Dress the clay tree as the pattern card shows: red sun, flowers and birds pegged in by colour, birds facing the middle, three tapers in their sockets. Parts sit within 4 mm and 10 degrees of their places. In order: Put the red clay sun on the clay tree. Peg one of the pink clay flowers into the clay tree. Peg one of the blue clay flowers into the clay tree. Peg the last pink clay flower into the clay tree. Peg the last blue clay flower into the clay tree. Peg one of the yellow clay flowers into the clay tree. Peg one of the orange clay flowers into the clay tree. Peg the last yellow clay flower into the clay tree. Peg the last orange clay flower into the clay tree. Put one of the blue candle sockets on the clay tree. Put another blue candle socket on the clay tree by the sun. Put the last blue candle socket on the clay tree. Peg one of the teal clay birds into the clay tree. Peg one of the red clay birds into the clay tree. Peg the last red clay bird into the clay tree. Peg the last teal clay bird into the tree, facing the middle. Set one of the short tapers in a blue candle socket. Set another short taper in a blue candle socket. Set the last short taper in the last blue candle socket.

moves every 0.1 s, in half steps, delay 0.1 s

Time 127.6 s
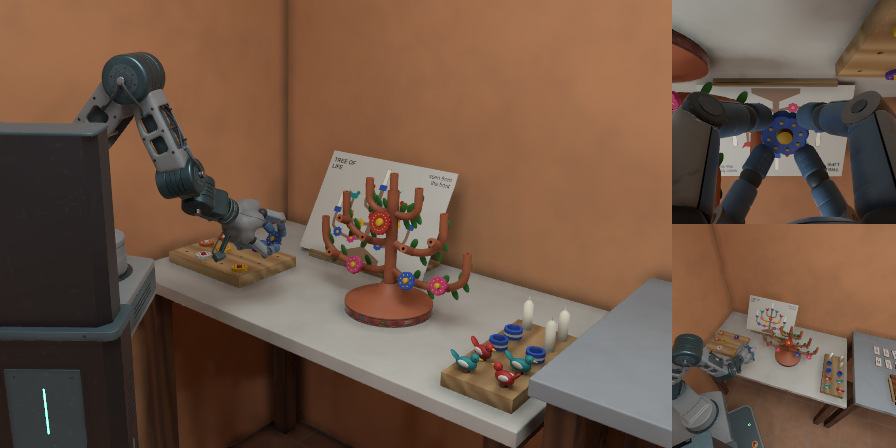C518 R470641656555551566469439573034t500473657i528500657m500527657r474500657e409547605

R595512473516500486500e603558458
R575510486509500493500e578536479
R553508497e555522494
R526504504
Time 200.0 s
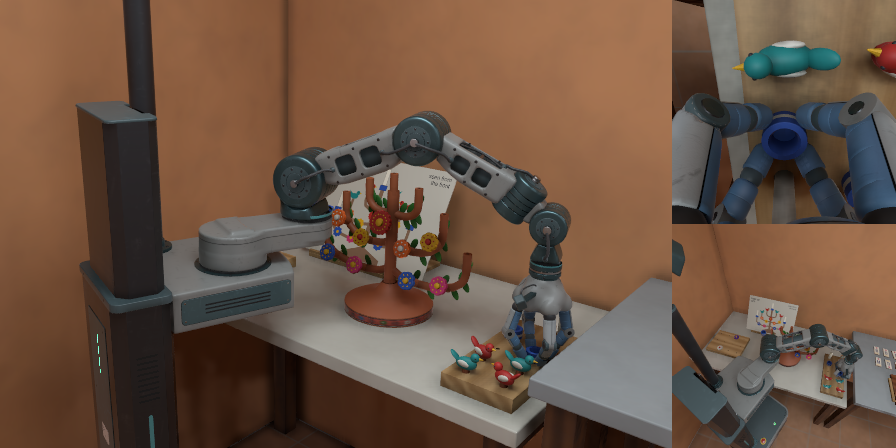C518 R602667570500600500492500600033t500474658i527500658m500526658r475500658e543567595

R500478500m500482491
R500466500
R500462500r519500491
R495456503
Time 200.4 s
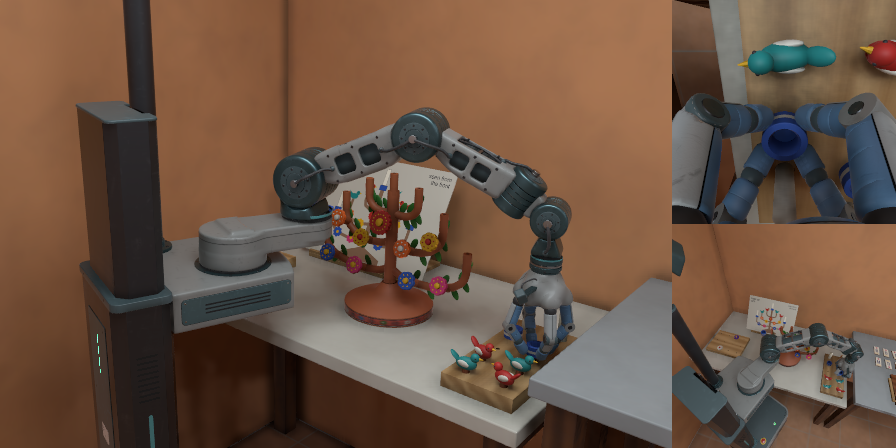C518 R602662570500600500492500600031t500475657i526500657m500525657r476500658e542564596

R490446513
R480432526
R468422540
R459416549
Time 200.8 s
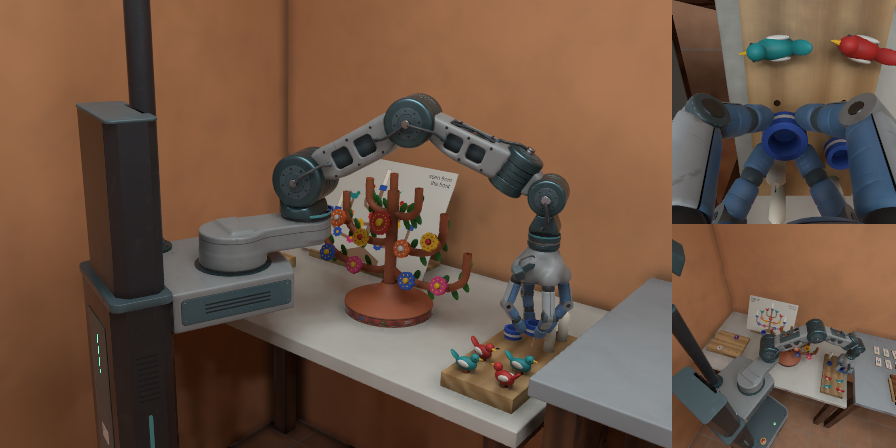C518 R599649574501600500492500600031t500475657i526500657m500525657r476500658e535554601

R456416554e445450549
R454418554
R454418554
R454416552
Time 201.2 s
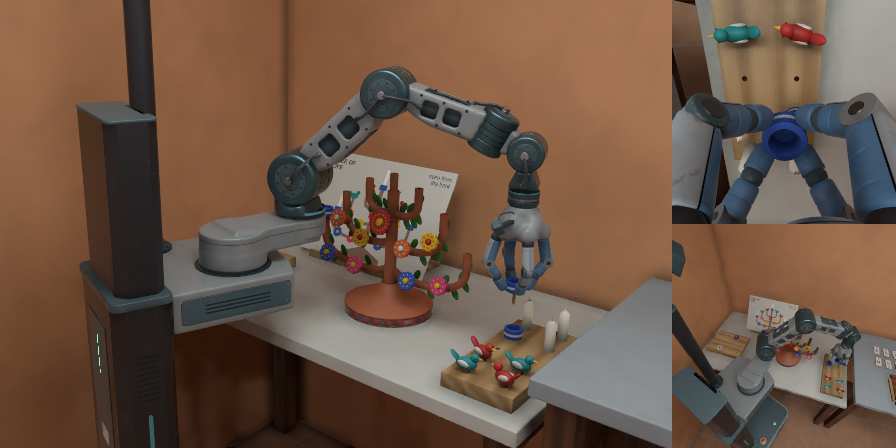C518 R589631585501600500492500600031t500475657i526500657m500525657r476500658e522543611

R452418554
R450420554
R450420554
R450420554
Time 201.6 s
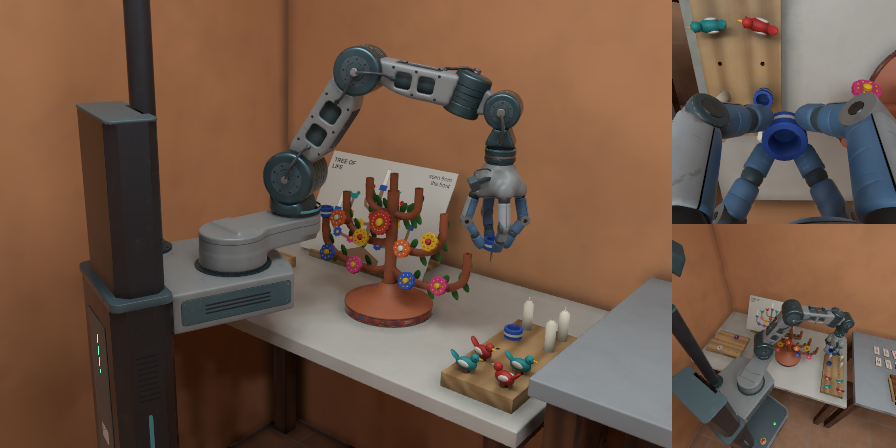C518 R579613597501600500492500600031t500475657i526500657m500525657r476500658e509535620

R450422556
R450424558
R447424559
R445428561
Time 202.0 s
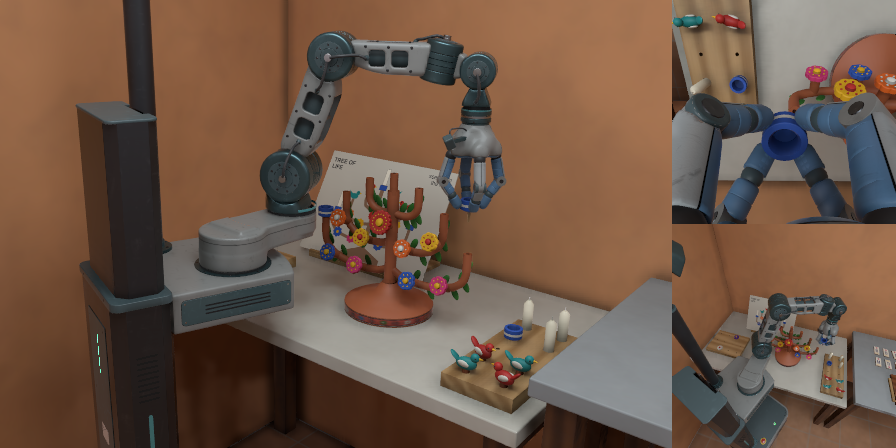C518 R568597609501600500492500600031t500475657i526500657m500525657r476500658e495530627

R443430561
R443434565
R440440568
R438448570
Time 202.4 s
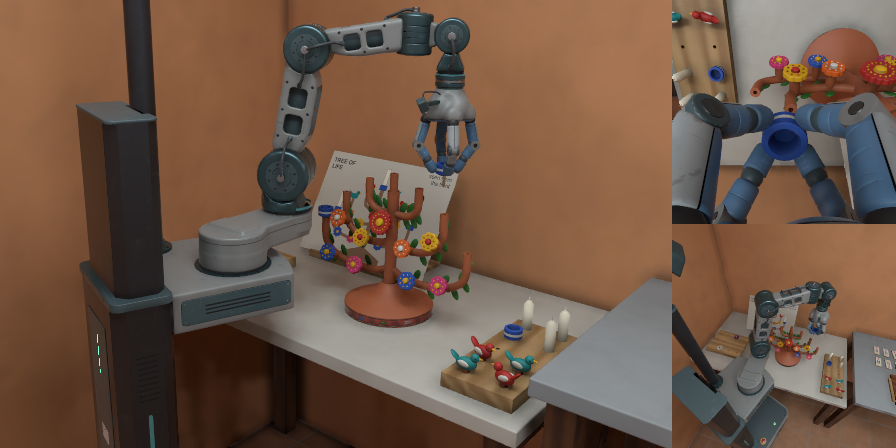C518 R556582623501600500492500600031t500475657i526500657m500525657r476500658e483528632

R435458574
R435474578
R437492576e442498524
R447510563
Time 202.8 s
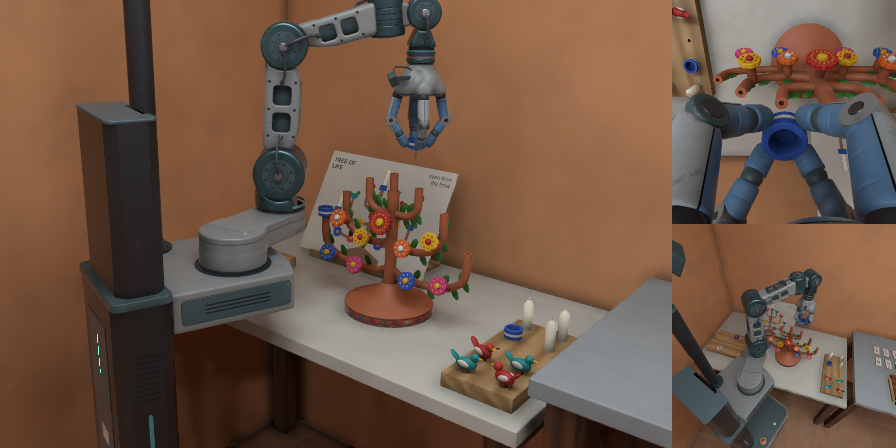C518 R544575637501600500492500600031t500475657i526500657m500525657r476500658e473527636

R463520545
R483520524
hold
hold
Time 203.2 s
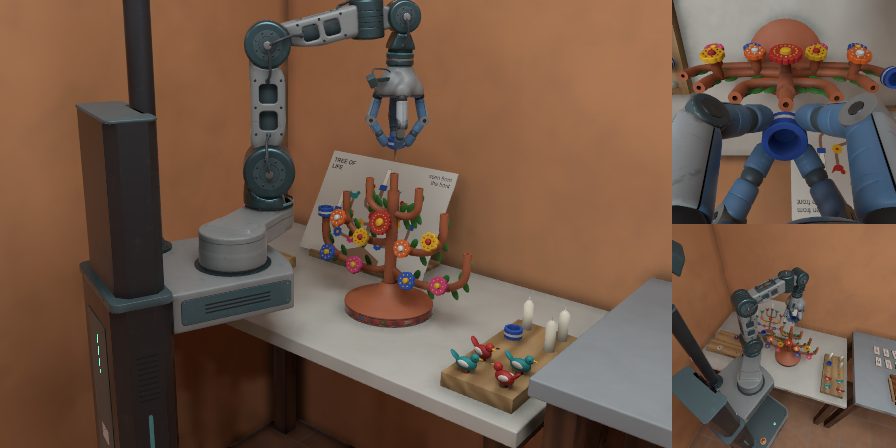C518 R535578647500600500492500600031t500475657i526500657m500525657r476500658e465527639

R500500500
hold
R500506500
R500514500
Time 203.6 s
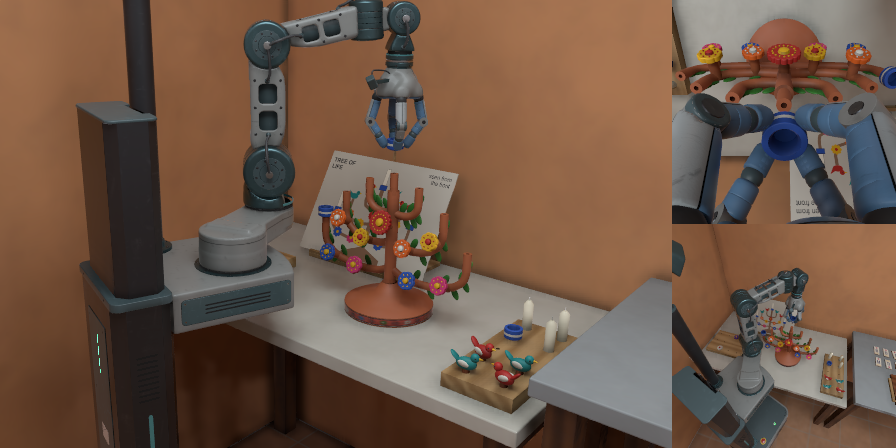C518 R535578647500600500492500600031t500475657i526500657m500525657r476500658e465527639

R500522500
R500524500
R500524498
R500520498
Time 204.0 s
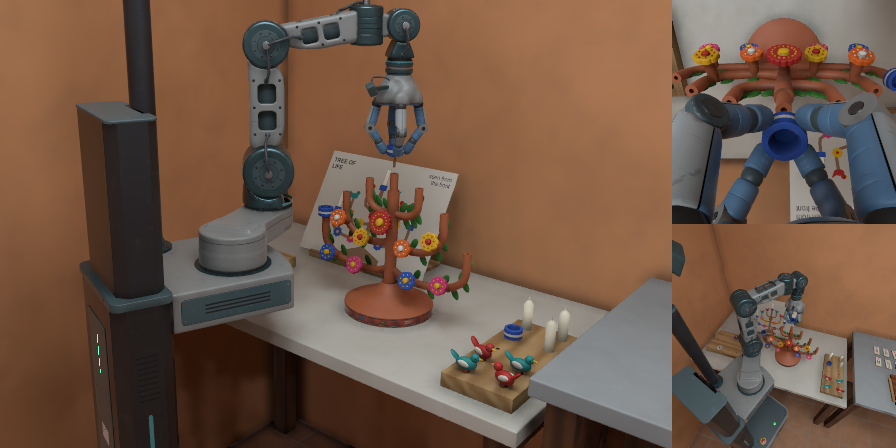C518 R535582647500600500492500600031t500475657i526500657m500525657r476500658e464527639

R500518500
R500520500
R500522500
R500524500
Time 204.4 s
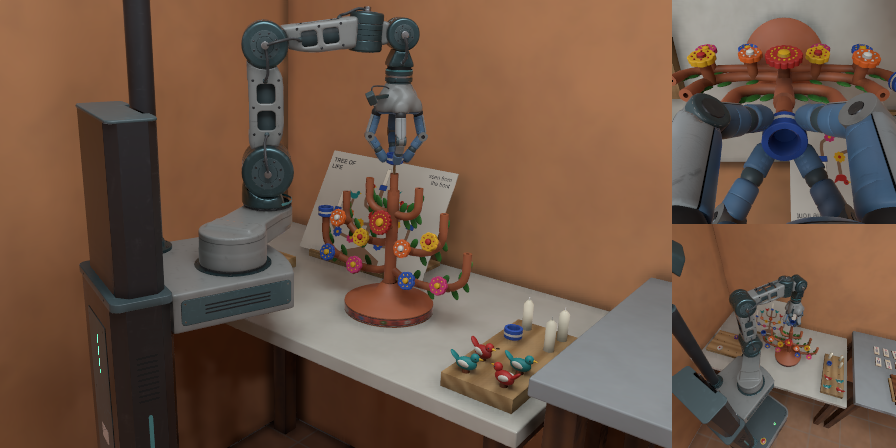C518 R535588647500600500492500600031t500475657i526500657m500525657r476500658e463527639

R500520500
R500516500
R500510500
Rt500512495i481499491m500482491r519499490
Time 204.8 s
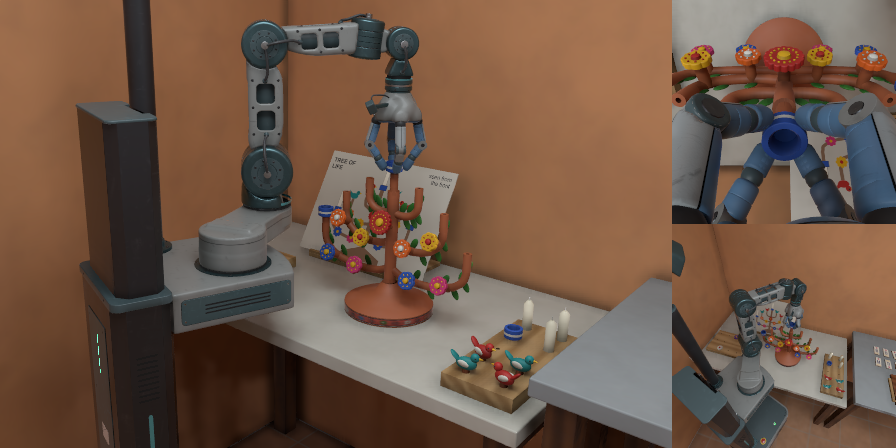C518 R535591647500600500492500600031t500475657i526500657m500525657r476500658e463527639

Ri481499491r519499490
Ri481499491r519499490
Ri482499492r519499491
Rt500506498i491499496m500491496r510499496
Rt500499500i501500500m500500501r500500501
Rt500498500i502500500m500502500r498500500
Rt500496500i504500500m500504500r496500500
Rr497500499
hold
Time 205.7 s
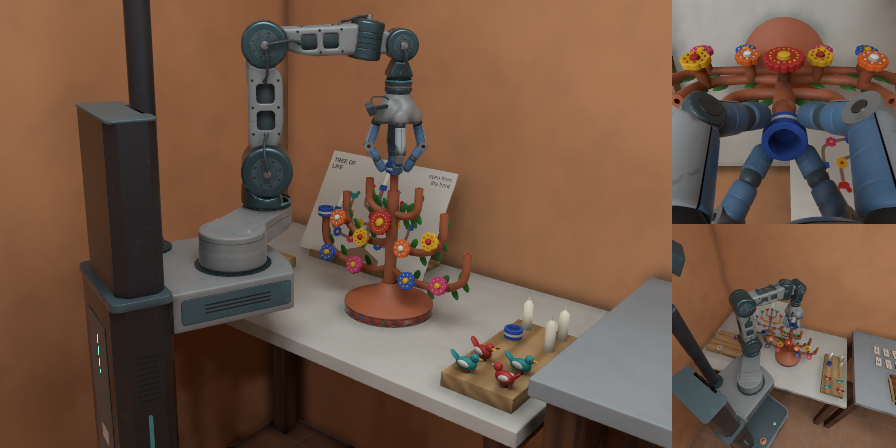C518 R535592647500600500492500600037t500471657i529500657m500528658r473500658e463527639

Ri501500500m500502500r497500500
hold
R500488500t500495500i504500500m500505500r494500500
R500466500
R507450495
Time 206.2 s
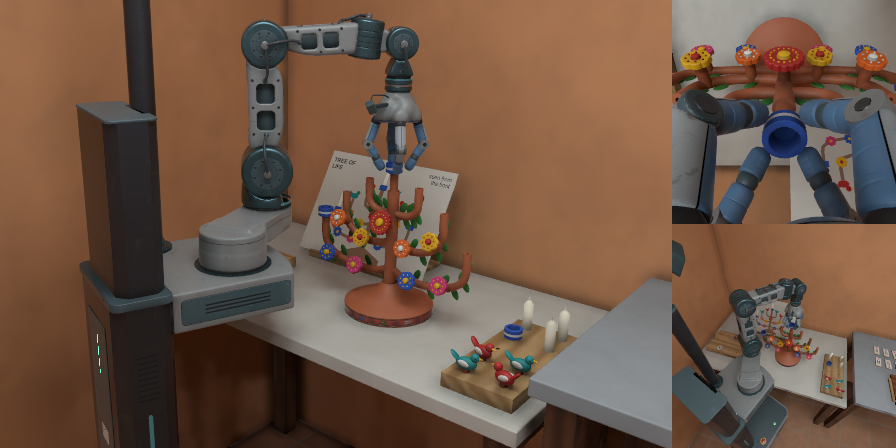C518 R535589647500600500492500600047t500467657i533500657m500533658r467500657e463527639

R518444486t500499500
R536458471
R557488453
R573520441
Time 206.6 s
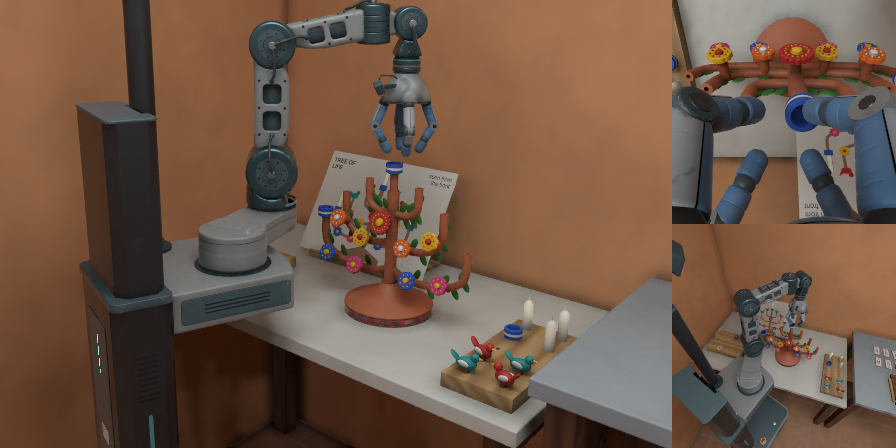C518 R542581641500600500492500600050t500465657i535500657m500534658r466500657e471527637

R578542436
R573554438
R571562439
R569568443
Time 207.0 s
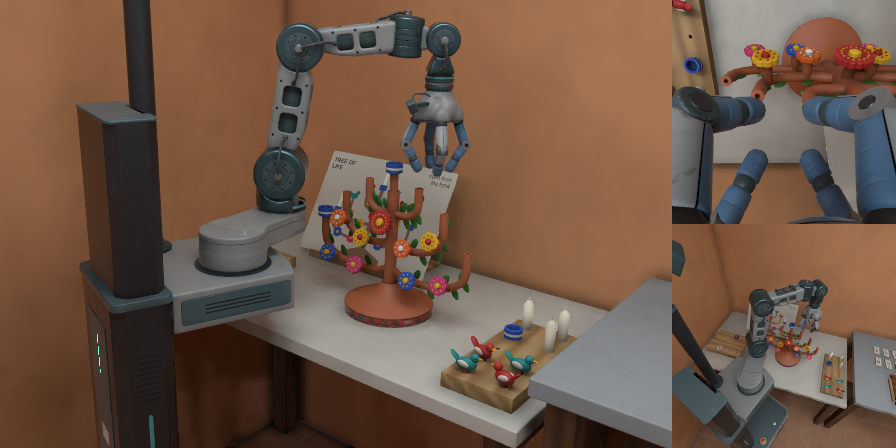C518 R558591628499600500492500600050t500465657i535500657m500534658r465500657e487528633

R568574445
R566576447
R562578448
R562580448e568528477
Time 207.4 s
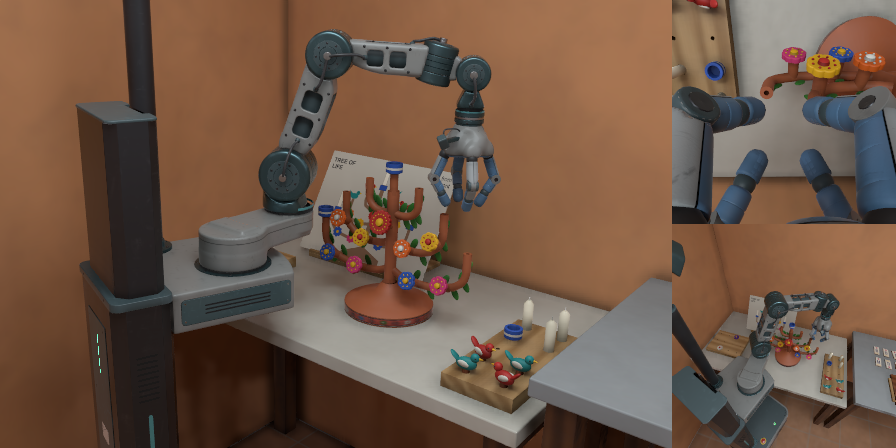C518 R571605617499600500492500600050t500465657i535500657m500534658r465500657e498531629

R560582450
R557584453
R555586453
R553590455
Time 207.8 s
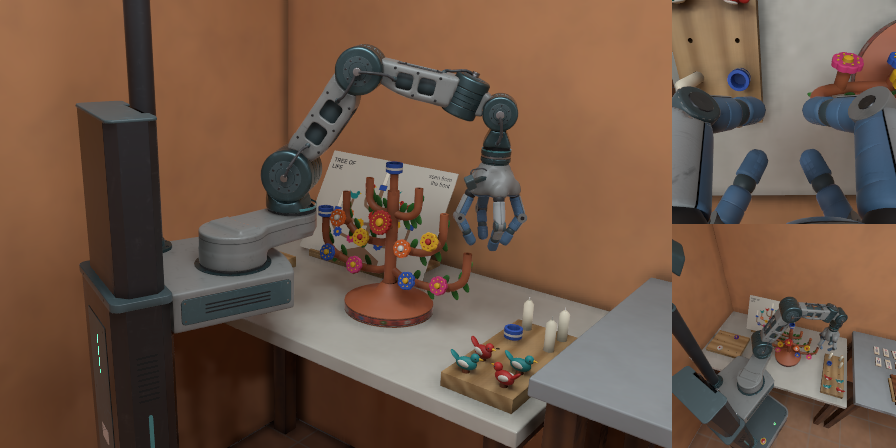C518 R585626605499600500492500600050t500465657i535500657m500534658r465500657e518540621

R550592459
R546594462
R539596467
R527588478
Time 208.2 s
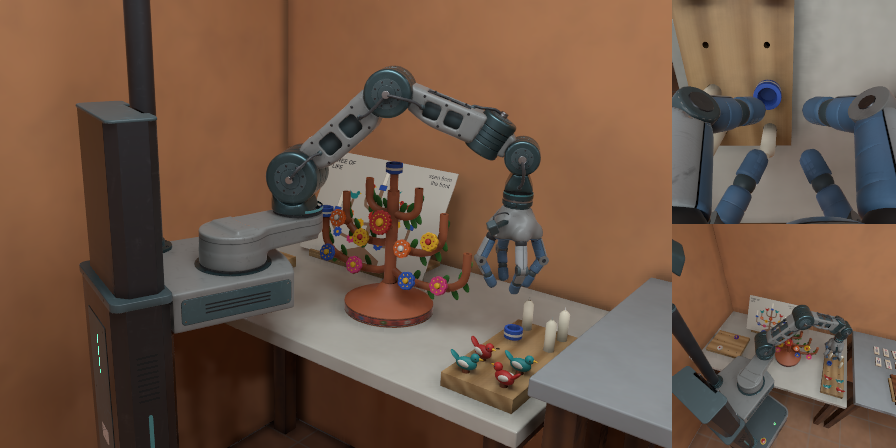C518 R594646597499600500492500600050t500465657i535500657m500534658r465500657e531550613

R516570488
R507546495
hold
R500504500
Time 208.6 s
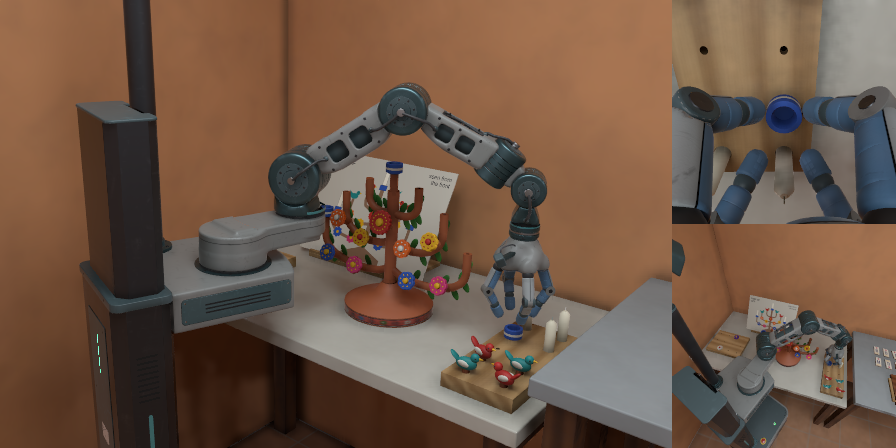C518 R597656595500600500492500600050t500465657i535500657m500534658r465500657e536555611

hold
hold
R500516500
R498532500e506520501
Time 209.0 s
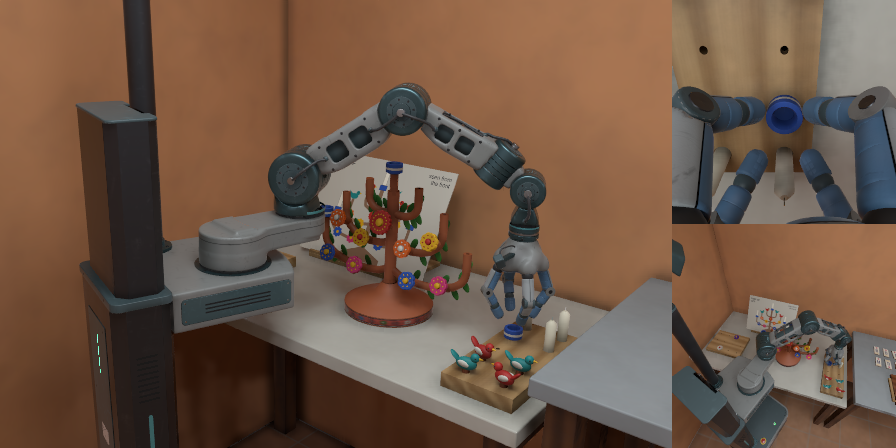C518 R596657595500600500492500600050t500465657i535500657m500534658r465500657e536556611

R500538500
R500532502
R500524500
R498520500
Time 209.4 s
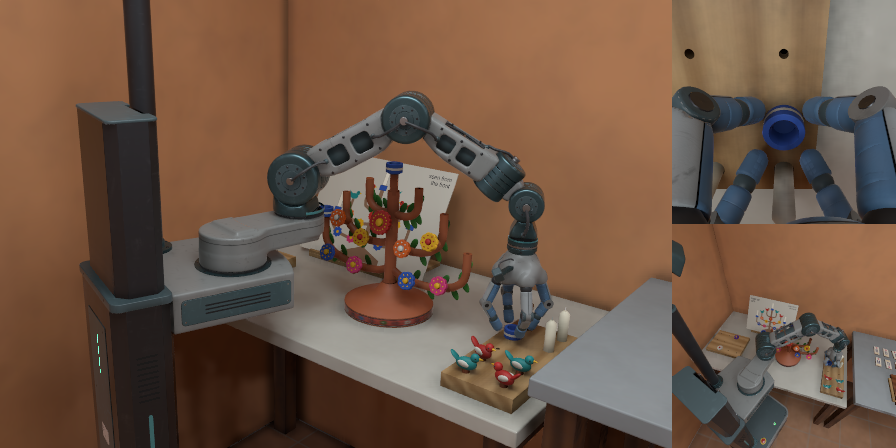C518 R596664595500600500492500600050t500465657i535500657m500534658r465500657e538559611

R500514500
R500508500
R500504500
hold
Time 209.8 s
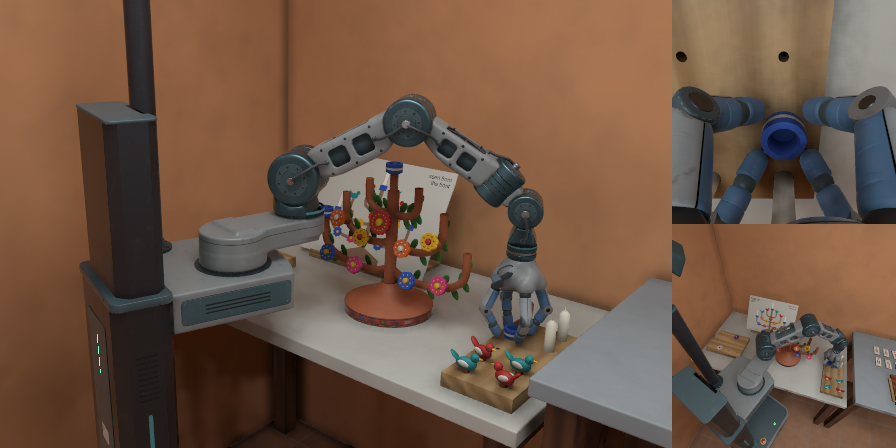C518 R596667595500600500492500600050t500465657i535500657m500534658r465500657e538561611

hold
Rt500505500i495500500m500495500r505500500
hold
Rt500505500i495500500m500495500
Rt500505500i495500500m500495500r505500500
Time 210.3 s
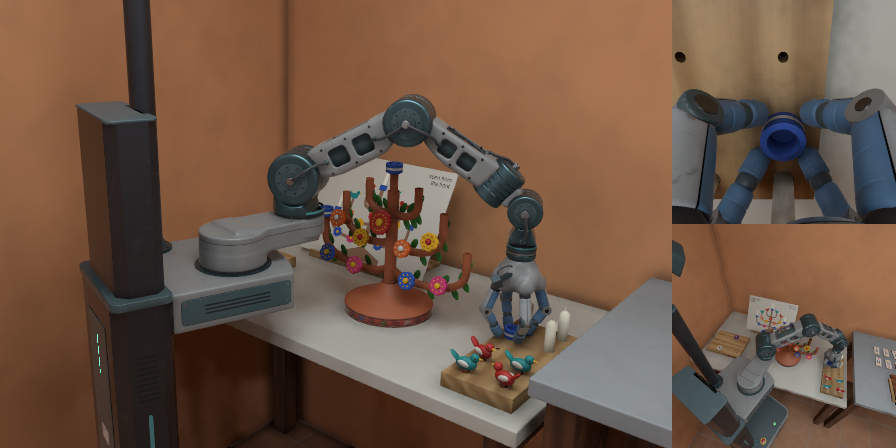C518 R596667595500600500492500600042t500470657i531500657m500531658r469500657e538561611

Rt500505500i495500500m500495500r505500500
Rt500505500i495500500m500495500
Rt500501500i495500500m500498500r505500500
Rt500503499i497500499m500496499r503500499
Rt500507497i490500496m500489495r510500496
Rt500512495i484500492m500482492r517500492
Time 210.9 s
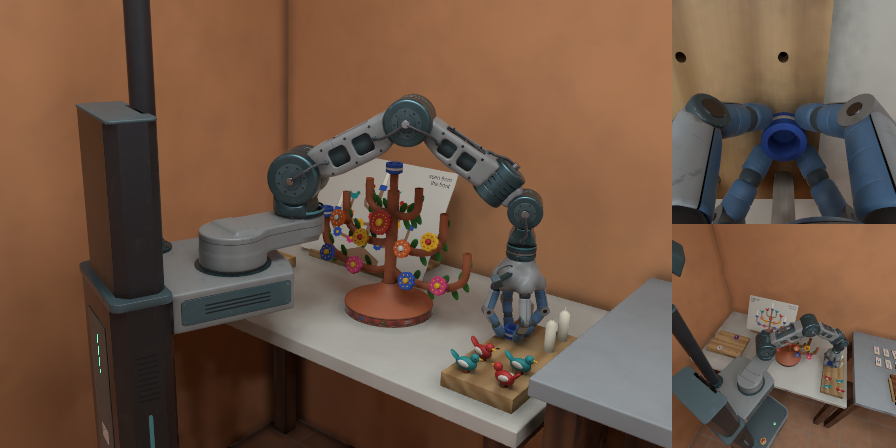C518 R596667595500600500492500600032t500475658i526500658m500526658r474500658e538561611

R500498500t500513494i482500491m500480491r518500491
R500484500m500481491
R500470500
R500464500t500511495
R500460500
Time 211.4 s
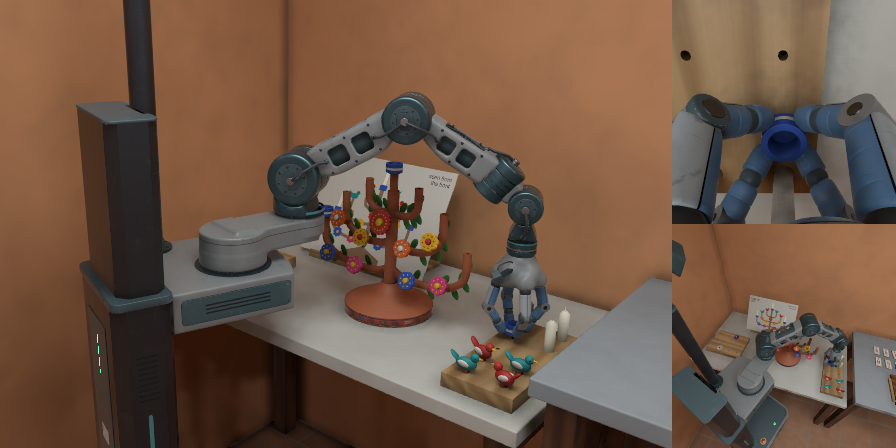C518 R596663595500600500492500600031t500475657i525500657m500525657r475500657e537558611

R498450502
R495436503
R489416507
R482402512
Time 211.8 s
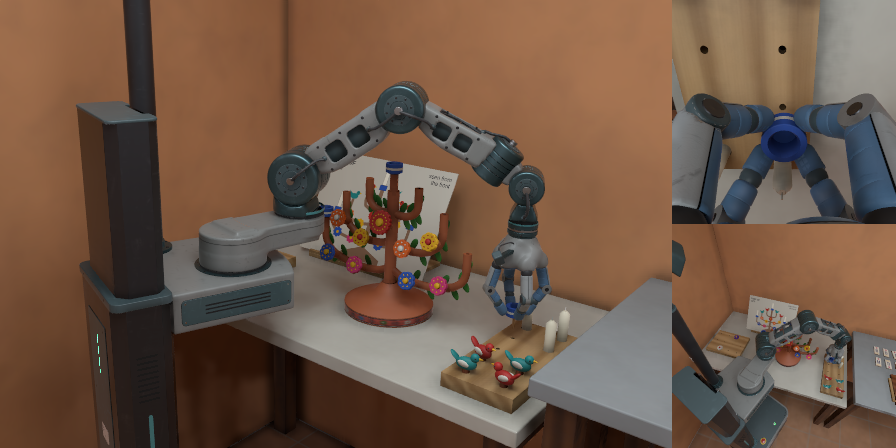C518 R596653596500600500492500600031t500475657i525500657m500525657r475500657e534554612

R477398517
R473398520
R468400524
R464404527
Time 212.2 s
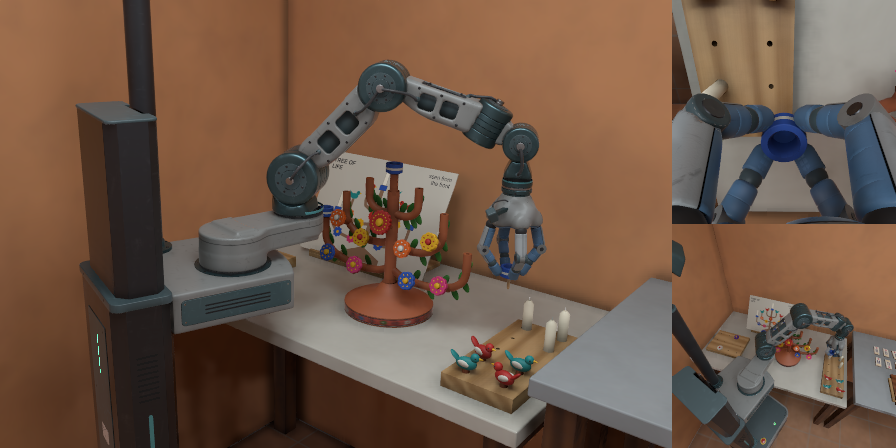C518 R590629600501600500492500600031t500475657i525500657m500525657r475500657e521541617

R455412536e445470531
R448424543
R445452549
R449486547
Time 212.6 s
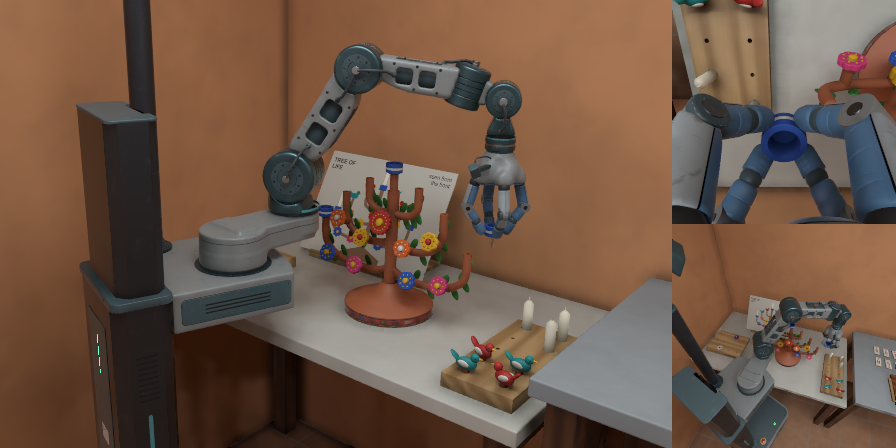C518 R580611608501600500492500600031t500475657i525500657m500525657r475500657e509535624

R463512535
R477524523
R489518509
hold
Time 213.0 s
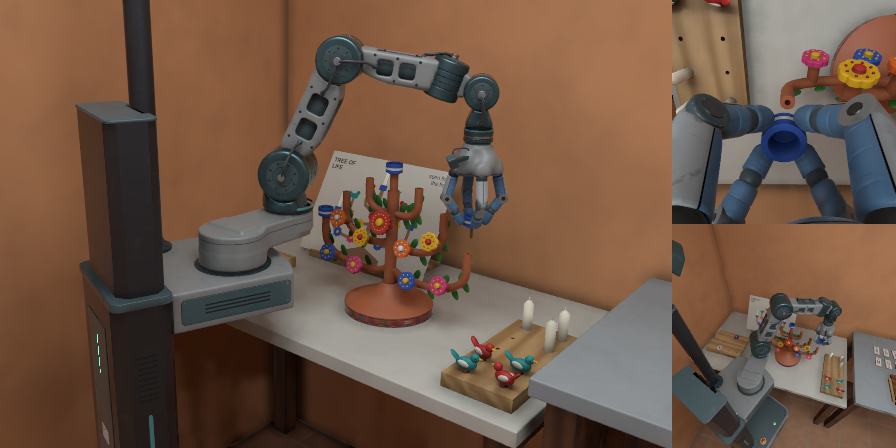C518 R573613615500600500492500600031t500475657i525500657m500525657r475500657e504533627

R500500502
hold
hold
hold
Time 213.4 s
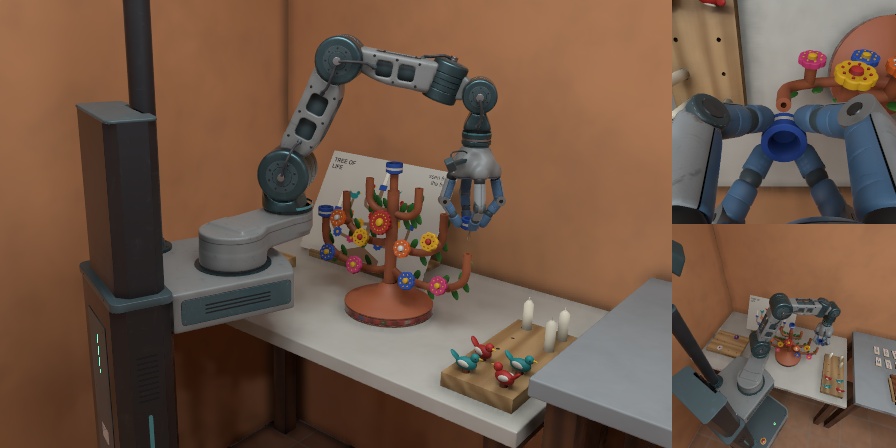C518 R573614615500600500492500600031t500475657i525500657m500525657r475500657e504533627

R500512498
R498522498
R498526500
R500524500
